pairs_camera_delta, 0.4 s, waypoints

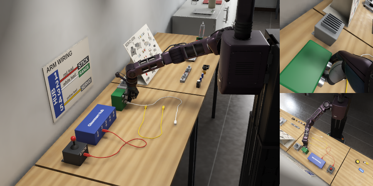R -73 47 1843, -31 94 10, 37 3 93, 16, tips 11 25 104, 17 54 105, 6 54 105, -9 36 47, -19 35 43. Base. Camera 1003, -4 -87 -50

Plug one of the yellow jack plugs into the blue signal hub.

position x=+45 y=-40 z=-23 grip=+9 thumb thumb_x=+2 thumb_y=-4 thumb_z=+1 index index_x=+2 index_y=+4 index_z=+0 middle middle_x=-1 middle_y=+4 middle_z=+0 ring ring_x=+0 ring_y=-2 ring_z=+6 little little_x=+1 little_y=-3 little_z=+6 | base forward=+0 left=+0 turn_left=+0.0
